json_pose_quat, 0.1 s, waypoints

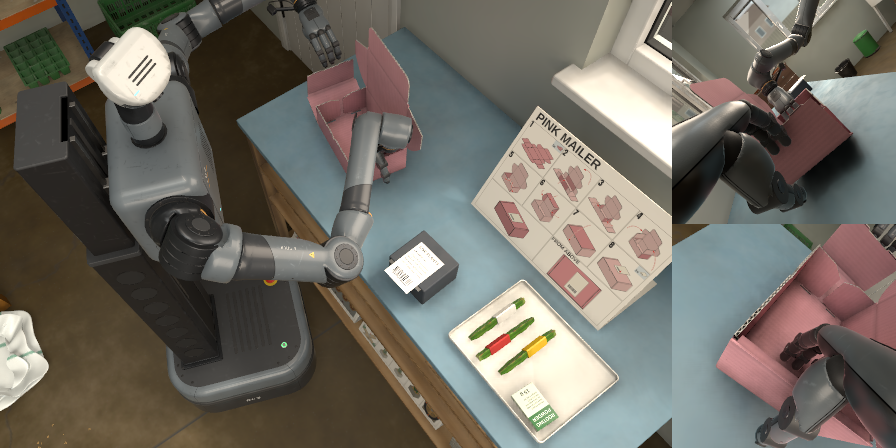R 517 98 28, 5 -18 -98, -20 96 -19, 80, tips 17 -2 124, 28 95 124, 6 95 124, -17 95 121. L 460 441 117, 20 -42 -89, -11 89 -44, 50, tips 17 -13 124, 27 -80 125, 6 -80 125, -16 -80 121. Base. Camera 279 -788 1288, 6 51 -86, 97 -24 -7
{"right": {"position": [0.517, 0.098, 0.028], "rotation": [0.018, -0.101, 0.990, -0.095], "gripper": 0.080, "thumb": [0.017, -0.002, 0.124], "index": [0.028, 0.095, 0.124], "middle": [0.006, 0.095, 0.124], "ring": [-0.017, 0.095, 0.121]}, "left": {"position": [0.460, 0.441, 0.117], "rotation": [0.083, -0.078, 0.968, -0.223], "gripper": 0.050, "thumb": [0.017, -0.013, 0.124], "index": [0.027, -0.080, 0.125], "middle": [0.006, -0.080, 0.125], "ring": [-0.016, -0.080, 0.121]}, "base": [0.000, 0.000, 0.000]}

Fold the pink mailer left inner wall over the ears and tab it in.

{"right": {"position": [0.517, 0.098, 0.019], "rotation": [0.015, -0.101, 0.989, -0.106], "gripper": 0.085, "thumb": [0.017, -0.001, 0.123], "index": [0.028, 0.095, 0.125], "middle": [0.006, 0.105, 0.125]}, "left": {"position": [0.465, 0.425, 0.097], "rotation": [0.083, -0.078, 0.967, -0.226], "index": [0.026, -0.079, 0.125]}}
